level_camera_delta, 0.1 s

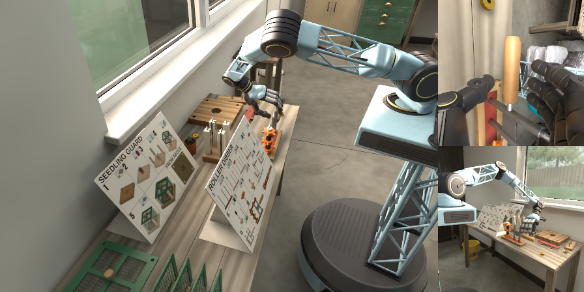R 249 765 1256, 72 69 -4, 66 -70 -25, 51, tips 0 -38 178, 30 39 180, 0 37 180, -30 39 180. Camera 877, -2 61 79, 100 3 0

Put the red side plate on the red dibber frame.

R500499500500500500590t500448500i500579482m500549500r500579482
